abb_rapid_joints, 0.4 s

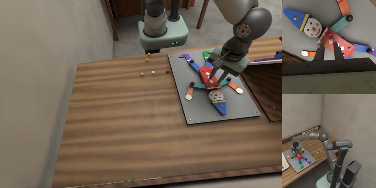R joints 5 32 32 92 -19 61 -96, 557 169 70, 0 0 -100, -78 -62 0, 24. Torso joints 382. Camera 852 -127 517, -51 -3 -86, 10 99 -9
MoveAbsJ [4.6,32.0,31.9,92.4,-18.8,60.9,-96.1], vmax, fine, tool0;
g_MoveTo 24.0;
Set_torso [381.6];

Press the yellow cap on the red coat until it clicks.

MoveAbsJ [4.4,33.3,31.4,93.2,-19.4,59.2,-95.8], vmax, fine, tool0;
